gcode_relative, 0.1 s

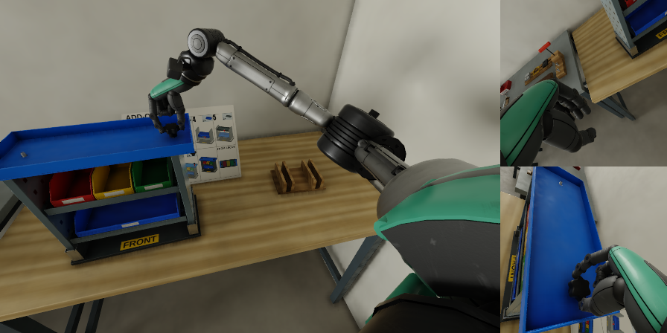R 603 -160 359, 2 4 -100, 75 66 4, 13, tips 0 27 125, 30 65 126, 6 45 69, -10 42 62, -22 41 56. L 405 434 301, -3 1 -100, -98 22 4, 22, tips 15 -28 125, 22 -65 125, 4 -65 125, -13 -65 121, -28 -67 109. Base. Head -34 38. Camera 84 -48 634, 64 -44 -63, -56 -83 1

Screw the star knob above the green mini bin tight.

T1 G91 G1 X0.0 Y0.0 Z0.0 A0.0 B0.0 C0.0 S0.8
T1 M100 (thumb) 2.2 0.0 -0.8
T1 M100 (index) -1.0 0.5 -0.9
T2 G91 G1 X0.0 Y0.0 Z0.0 A0.0 B0.0 C0.0 S21.2
